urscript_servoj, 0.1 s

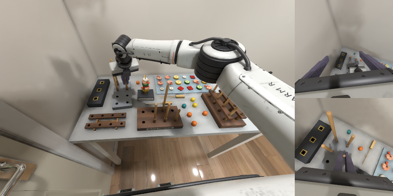R joints 95 -3 -99 54 -96 67 -138, 640 69 85, 39 13 -91, 31 -95 0, 9. L joints 142 0 -125 37 117 -94 50, 611 155 483, 52 24 -82, 42 -91 0, 128. Torso joints 351. Camera 149 -9 459, 67 -8 -74, -11 -99 0
servoj([1.6667, -0.0598, -1.7353, 0.9386, -1.6714, 1.1653, -2.4020]) # right
rq_move(237) # right
servoj([2.4842, 0.0064, -2.1804, 0.6518, 2.0431, -1.6394, 0.8791]) # left
rq_move(0) # left
set_torso([0.351])

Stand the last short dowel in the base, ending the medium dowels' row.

servoj([1.6744, -0.0594, -1.7304, 0.9384, -1.6667, 1.1730, -2.4048]) # right
rq_move(255) # right
servoj([2.4848, 0.0069, -2.1804, 0.6534, 2.0431, -1.6390, 0.8798]) # left
